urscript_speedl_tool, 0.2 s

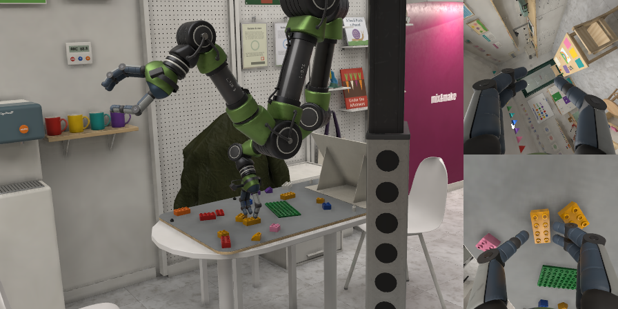R 49 634 1955, 0 100 0, -48 0 88, 37, tips 0 -28 146, 12 26 146, -12 26 146. L -277 100 1213, -96 29 -2, 27 84 -47, 43, tips 0 30 145, 12 -29 146, -12 -29 146. Base. Camera 1422, -1 20 98, 100 4 0

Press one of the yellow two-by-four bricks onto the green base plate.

speedl(in_tool([-0.003, 0.001, 0.045, 0.00, 0.00, 0.00]), a=5) # right
rq_move(180) # right
set_thumb([0.000, 0.000, 0.000]) # right
set_index([0.000, 0.000, 0.000]) # right
set_middle([0.000, 0.000, 0.000]) # right
speedl(in_tool([0.000, 0.000, 0.000, 0.00, 0.00, 0.00]), a=5) # left
rq_move(168) # left
set_thumb([0.000, 0.000, 0.000]) # left
set_index([0.000, 0.000, 0.000]) # left
set_middle([0.000, 0.000, 0.000]) # left
set_base([0.000, 0.000, 0.00])
